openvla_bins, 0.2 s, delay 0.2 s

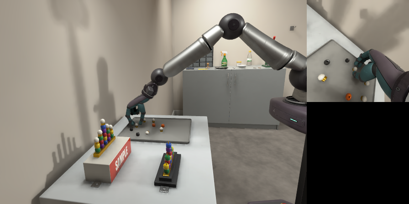R -79 94 954, 4 96 26, -99 0 16, 20, tips 15 29 124, 24 64 125, 6 64 126, -10 40 66, -21 39 60. Base. Camera 365, -5 -96 -26

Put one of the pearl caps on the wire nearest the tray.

128 128 129 128 128 128 53 128 128 128 128 128 128 128 128 128 128 128 128 128 128 128 128 128 128
